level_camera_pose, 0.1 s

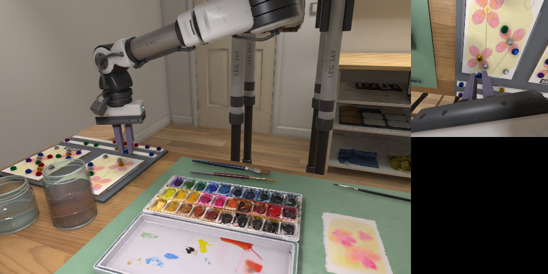R -213 304 691, 1 100 1, -100 1 1, 13. Base. Camera 350, -1 37 93, 100 3 0
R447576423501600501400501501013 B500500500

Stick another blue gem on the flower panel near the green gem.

R440576410501600501400501501000
